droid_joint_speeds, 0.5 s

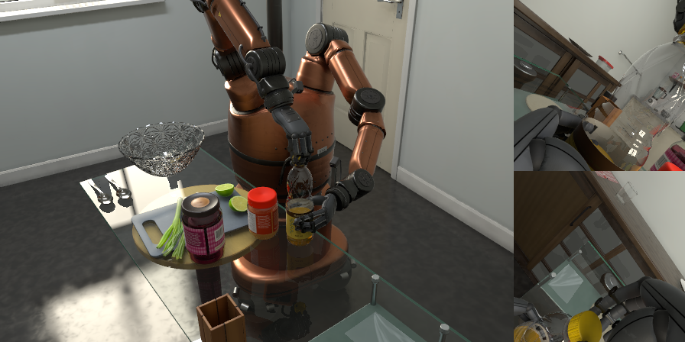R joints 14 27 6 96 -31 20 4, 574 -274 974, 1 -2 -100, 100 9 0, 22, tips 13 22 105, 18 59 105, 3 55 105, -10 52 102. L joints 6 114 65 43 24 29 -43, 568 -278 825, -32 -95 0, -95 32 0, 55, tips 13 -10 104, 17 -82 106, 4 -72 106, -10 -74 103. Torso joints 68. Camera 1348 -743 1445, -79 37 -49, 45 89 -5

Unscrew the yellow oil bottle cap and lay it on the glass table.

[0.81, 0.59, 1.21, -0.79, 0.38, 1.16, -2.13, 0.90, 0.000, 0.000, 0.000, 0.000, 0.000, 0.000, 0.000, 0.000, 0.000, 0.000, 0.000, 0.000, 0.00, 0.00, 0.00, 0.00, 0.00, 0.00, 0.00, 0.51, 0.000, 0.000, 0.000, 0.000, 0.000, 0.000, 0.000, 0.000, 0.000, 0.000, 0.000, 0.000, 0.000]
